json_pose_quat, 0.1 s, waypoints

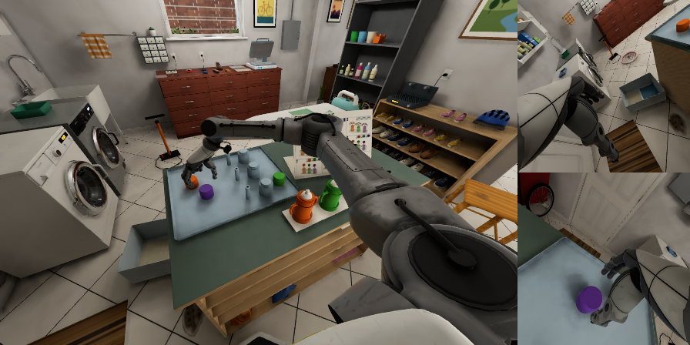R 694 -70 93, -1 -1 -100, 4 100 -1, 79, tips 11 3 134, 26 98 135, 7 99 135, -11 44 72. L 425 525 250, 0 0 -100, -100 0 0, 104, tips 9 10 133, 25 -112 135, 6 -113 135, -11 -113 131. Base. Head -27 40. Camera 131 -36 574, 68 -35 -65, -45 -89 0
{"right": {"position": [0.694, -0.070, 0.093], "rotation": [0.007, -0.020, -1.000, 0.003], "gripper": 0.079, "thumb": [0.011, 0.003, 0.134], "index": [0.026, 0.098, 0.135], "middle": [0.007, 0.099, 0.135], "ring": [-0.011, 0.044, 0.072]}, "left": {"position": [0.425, 0.525, 0.250], "rotation": [0.001, 0.708, -0.707, -0.001], "gripper": 0.104, "thumb": [0.009, 0.010, 0.133], "index": [0.025, -0.112, 0.135], "middle": [0.006, -0.113, 0.135], "ring": [-0.011, -0.113, 0.131]}, "base": [0.000, 0.000, 0.000], "head": [-0.472, 0.699]}

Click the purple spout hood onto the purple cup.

{"right": {"position": [0.695, -0.070, 0.080], "rotation": [0.003, -0.007, -1.000, -0.002], "thumb": [0.011, 0.004, 0.134], "middle": [0.007, 0.098, 0.135]}, "left": {"position": [0.425, 0.524, 0.251], "rotation": [0.000, 0.708, -0.707, -0.001]}, "base": [0.000, 0.000, 0.001]}
